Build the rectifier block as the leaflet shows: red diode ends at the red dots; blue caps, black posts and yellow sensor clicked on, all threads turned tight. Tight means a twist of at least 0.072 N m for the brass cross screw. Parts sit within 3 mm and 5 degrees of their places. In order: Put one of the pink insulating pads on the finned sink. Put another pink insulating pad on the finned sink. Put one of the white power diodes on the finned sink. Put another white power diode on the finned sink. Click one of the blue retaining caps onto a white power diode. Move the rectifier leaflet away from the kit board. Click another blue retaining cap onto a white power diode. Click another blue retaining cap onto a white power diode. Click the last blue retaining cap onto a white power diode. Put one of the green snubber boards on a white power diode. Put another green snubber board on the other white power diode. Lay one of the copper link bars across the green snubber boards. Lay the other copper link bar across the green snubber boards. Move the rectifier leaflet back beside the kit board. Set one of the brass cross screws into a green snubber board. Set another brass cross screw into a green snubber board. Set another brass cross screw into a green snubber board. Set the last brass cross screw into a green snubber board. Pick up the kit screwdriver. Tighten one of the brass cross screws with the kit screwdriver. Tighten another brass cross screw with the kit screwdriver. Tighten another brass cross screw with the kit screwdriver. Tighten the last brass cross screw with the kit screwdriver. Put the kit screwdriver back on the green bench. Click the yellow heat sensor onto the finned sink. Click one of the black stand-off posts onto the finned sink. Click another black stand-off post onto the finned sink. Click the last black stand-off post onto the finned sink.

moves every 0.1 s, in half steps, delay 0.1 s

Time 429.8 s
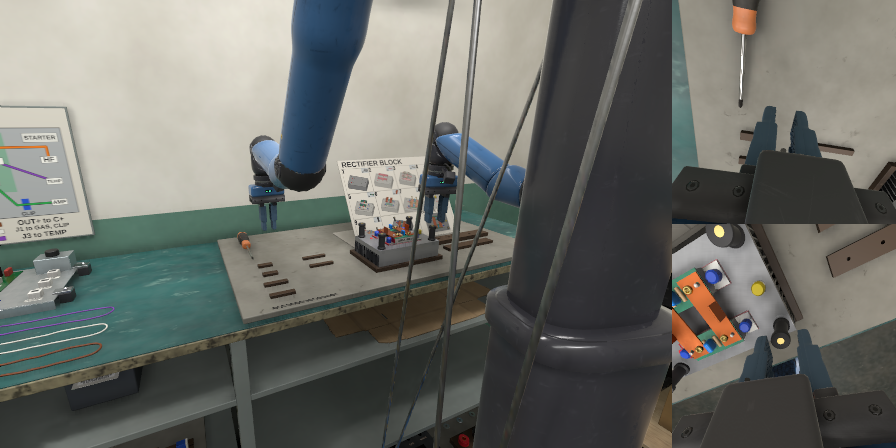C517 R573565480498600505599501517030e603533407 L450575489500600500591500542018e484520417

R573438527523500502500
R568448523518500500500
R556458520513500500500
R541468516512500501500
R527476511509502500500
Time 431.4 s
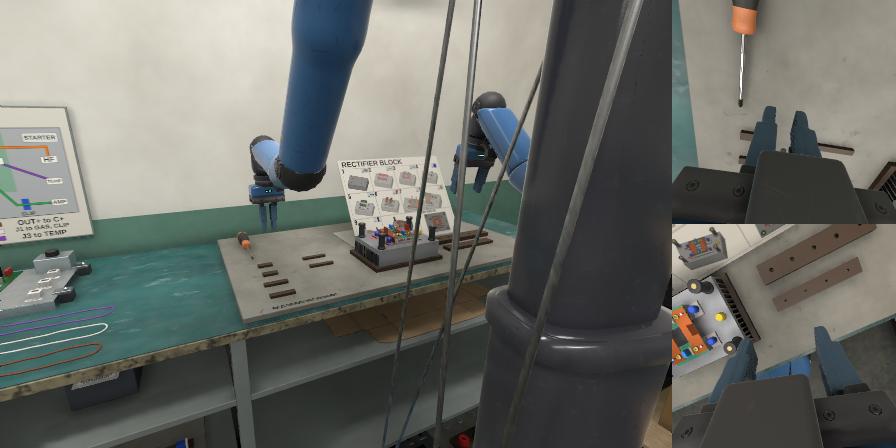C517 R594547487495596528599500516061e608534405 L450575489500600500591500542018e484520417

done
